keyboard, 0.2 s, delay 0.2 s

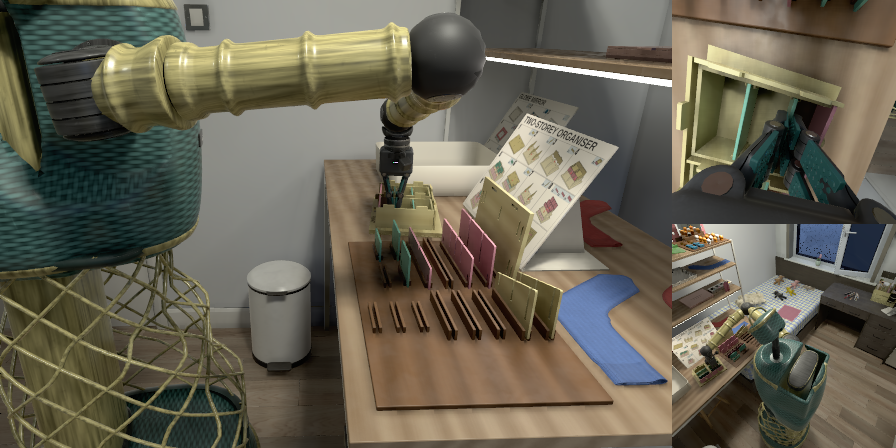R 152 404 1160, 1 100 -1, -99 1 12, 3. Base. Camera 460, 0 37 93, 100 -1 0

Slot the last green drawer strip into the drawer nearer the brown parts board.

> z16
